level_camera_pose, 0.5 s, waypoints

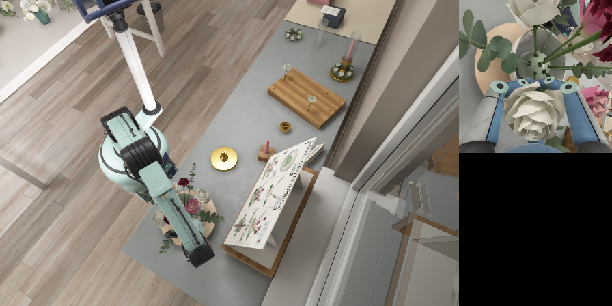R -238 1102 324, -33 72 61, 58 -35 73, 2, tips 0 -10 143, 7 4 143, -8 4 143. Base. Camera 1236, -6 87 50, 100 7 0
R440775331467572561558465573002t500500500i500500500m500500500 B500500500

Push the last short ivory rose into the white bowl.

R439777333467572561558465573000t499505497i496498498m506497497
